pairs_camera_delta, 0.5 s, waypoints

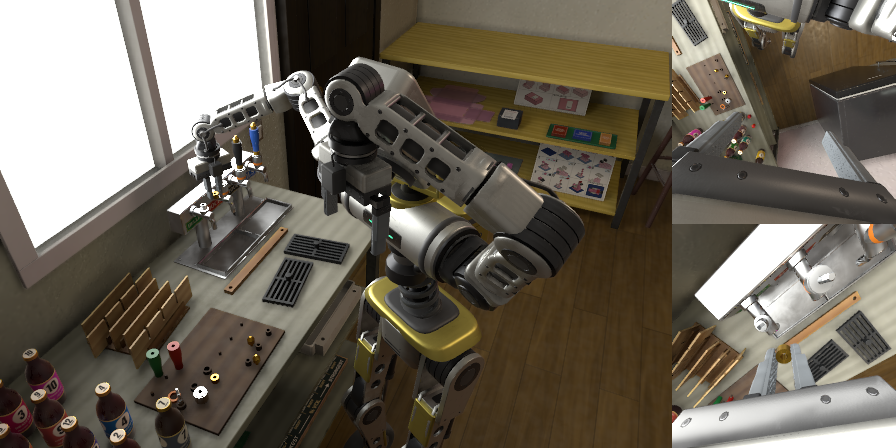R -355 -91 1587, 1 81 59, 77 -38 51, 20. L 26 2 809, 1 81 59, 57 48 -67, 110. Base. Camera 1124, -1 -81 -59

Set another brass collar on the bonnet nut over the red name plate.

R: position x=+1 y=-85 z=+48 rotation rx=+0.2 ry=+0.0 rz=-0.1 grip=-20 | L: position x=+0 y=+0 z=+0 | base forward=+0 left=+0 turn_left=+0.0
